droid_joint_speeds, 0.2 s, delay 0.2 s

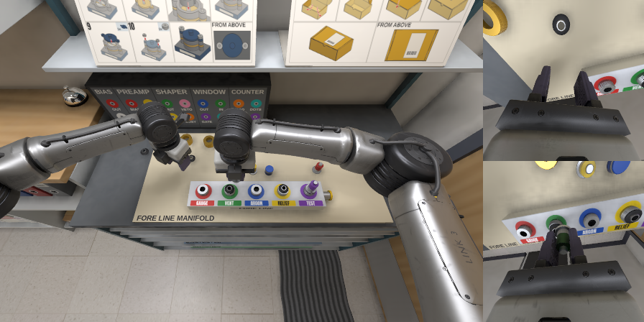R joints 84 15 -86 100 84 -94 84, 473 16 134, 0 0 -100, 0 -100 0, 21. L joints 88 41 -97 99 88 -82 30, 537 199 94, -1 0 -100, -47 -88 1, 43. Torso joints 290. Base. Head 0 59. Camera 228 0 604, 52 0 -85, 0 -100 0

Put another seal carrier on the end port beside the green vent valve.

[-0.01, -0.04, -0.01, 0.00, -0.01, 0.00, 0.04, 1.00, -0.07, 0.13, 0.05, -0.54, 0.05, 0.01, -1.34, 0.54, -0.005, 0.000, 0.000, 0.00, 0.00, 0.00]
